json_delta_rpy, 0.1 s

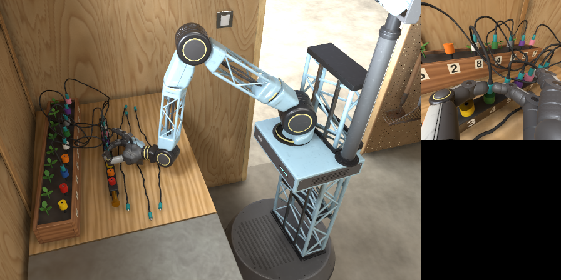R 784 -257 956, 79 -58 -19, -59 -81 0, 5, tips 0 -16 157, 30 100 174, 0 12 160, -30 95 176. Base. Camera 822 1015 2073, -28 -70 -66, -93 36 2

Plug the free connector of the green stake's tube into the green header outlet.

{"arm": {"grip": 0.00, "thumb": {"thumb_x": 0.0, "thumb_y": 2.6, "thumb_z": -2.5}, "index": {"index_x": 0.0, "index_y": -2.1, "index_z": 0.7}, "middle": {"middle_x": 0.0, "middle_y": -3.5, "middle_z": -4.5}}}
